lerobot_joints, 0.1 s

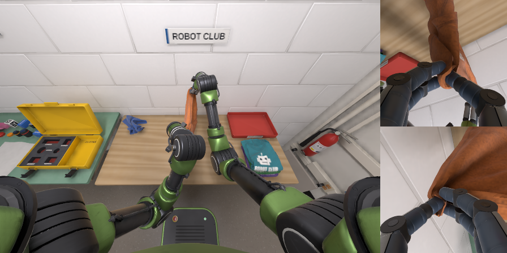R joints -16 38 95 -9 -63 -152, 768 -17 377, 48 30 -82, -88 16 -45, 0, tips 0 -9 145, 12 3 147, -12 4 147. L joints -48 13 143 -64 -108 -118, 450 25 376, 58 -16 -80, 56 80 24, 0, tips 0 7 145, 12 -5 147, -12 -9 146. Torso joints 657. Base. Head 0 52. Camera 110 0 856, 61 0 -79, 0 -100 0
{"right_j1.pos": -16.0, "right_j2.pos": 37.6, "right_j3.pos": 95.2, "right_j4.pos": -8.7, "right_j5.pos": -62.8, "right_j6.pos": -151.9, "right_grip.pos": 0, "right_thumb_x.pos": 0.0, "right_thumb_y.pos": -8.7, "right_thumb_z.pos": 145.0, "right_index_x.pos": 11.5, "right_index_y.pos": 3.1, "right_index_z.pos": 147.1, "right_middle_x.pos": -11.5, "right_middle_y.pos": 4.2, "right_middle_z.pos": 146.5, "left_j1.pos": -47.5, "left_j2.pos": 12.6, "left_j3.pos": 143.2, "left_j4.pos": -63.9, "left_j5.pos": -108.2, "left_j6.pos": -117.6, "left_grip.pos": 0, "left_thumb_x.pos": 0.0, "left_thumb_y.pos": 7.3, "left_thumb_z.pos": 145.1, "left_index_x.pos": 11.5, "left_index_y.pos": -5.4, "left_index_z.pos": 146.8, "left_middle_x.pos": -11.5, "left_middle_y.pos": -8.9, "left_middle_z.pos": 145.9, "t1.pos": 656.8, "forward.pos": 0.0, "left.pos": 0.0, "turn_left.pos": 0.0, "pan.pos": 0.1, "tilt.pos": 52.0}

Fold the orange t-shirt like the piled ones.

{"right_j1.pos": -18.9, "right_j2.pos": 37.4, "right_j3.pos": 90.6, "right_j4.pos": -10.1, "right_j5.pos": -60.7, "right_j6.pos": -149.6, "right_grip.pos": 0, "right_thumb_x.pos": 0.0, "right_thumb_y.pos": 8.8, "right_thumb_z.pos": 136.4, "right_index_x.pos": 11.5, "right_index_y.pos": -11.9, "right_index_z.pos": 139.7, "right_middle_x.pos": -11.5, "right_middle_y.pos": -9.7, "right_middle_z.pos": 139.6, "left_j1.pos": -42.1, "left_j2.pos": 5.6, "left_j3.pos": 145.8, "left_j4.pos": -57.8, "left_j5.pos": -105.7, "left_j6.pos": -114.7, "left_grip.pos": 0, "left_thumb_x.pos": 0.0, "left_thumb_y.pos": -10.0, "left_thumb_z.pos": 136.0, "left_index_x.pos": 11.5, "left_index_y.pos": 9.1, "left_index_z.pos": 140.1, "left_middle_x.pos": -11.5, "left_middle_y.pos": 2.5, "left_middle_z.pos": 140.9, "t1.pos": 656.8, "forward.pos": 0.0, "left.pos": 0.0, "turn_left.pos": 0.0, "pan.pos": 0.1, "tilt.pos": 52.1}
